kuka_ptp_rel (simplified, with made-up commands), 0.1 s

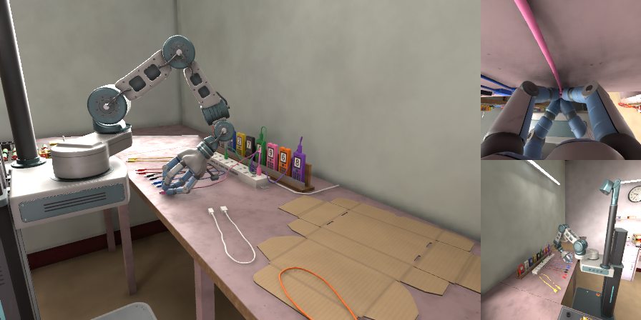R joints -46 68 47 112 22 68 108, 296 1 23, -75 15 -65, -59 -60 54, 3, tips 0 -14 154, 14 0 155, 0 8 152, -9 0 152. Torso joints 578. Base. Camera -40 -921 416, 54 79 -30, 83 -56 1

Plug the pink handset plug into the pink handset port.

PTP_REL {A1 -0.83, A2 0.85, A3 -3.25, A4 1.23, A5 -0.07, A6 0.27, A7 -0.08}
GRIP(0.0)
SET_thumb({thumb_x 0.0, thumb_y -4.6, thumb_z 4.6})
SET_index({index_x 5.7, index_y 0.0, index_z 7.9})
SET_middle({middle_x 0.0, middle_y 6.6, middle_z 7.7})
SET_ring({ring_x -6.6, ring_y 0.0, ring_z 6.8})
